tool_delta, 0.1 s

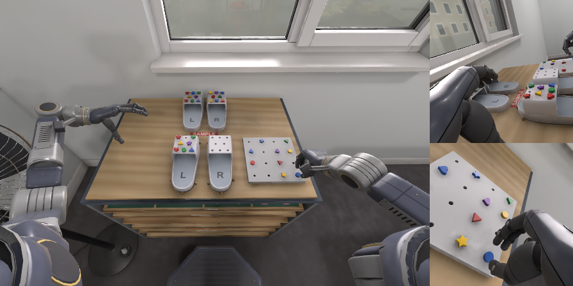R 318 555 306, -1 100 2, 0 -2 100, 22, tips 15 28 124, 24 65 125, 6 65 126, -10 40 66, -22 39 59. L -298 466 434, 65 76 -8, -67 52 -52, 96, tips 15 23 117, 21 -116 118, 4 -117 119, -12 -117 115, -28 -114 95. Base. Head 0 52. Camera 622, 0 79 61, 100 0 0

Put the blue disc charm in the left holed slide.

R500500504500499500501t500500500i500500500m500500500r500500500l500500499 L500500500500500500499t500500500i500499499m500500500r500500500l500500500 B500500500
